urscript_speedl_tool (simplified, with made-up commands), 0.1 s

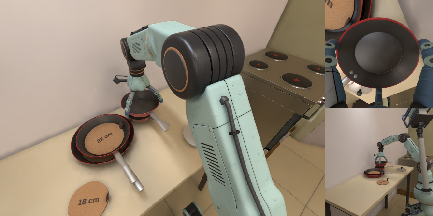R -101 461 527, 0 100 1, 50 -1 87, 142, tips 0 -95 138, 82 47 139, -82 47 139. Base. Camera 571, 0 69 72, 100 0 0

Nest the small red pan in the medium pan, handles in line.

speedl(in_tool([0.068, -0.232, 0.001, -0.04, 0.00, -0.19]), a=5)
rq_move(0)
set_thumb([0.000, 0.000, 0.000])
set_index([0.000, 0.000, 0.000])
set_middle([0.000, 0.000, 0.000])
set_base([0.000, 0.000, 0.00])
